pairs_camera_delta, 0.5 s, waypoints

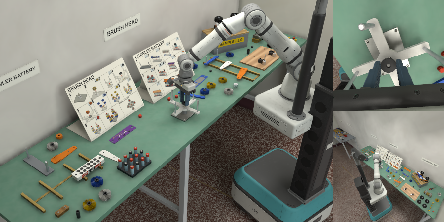R 92 -49 2074, 0 82 57, -59 -47 66, 30. Base. Camera 1239, 0 -82 -58

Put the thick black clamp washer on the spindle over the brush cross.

position x=+1 y=+13 z=+9 grip=-4
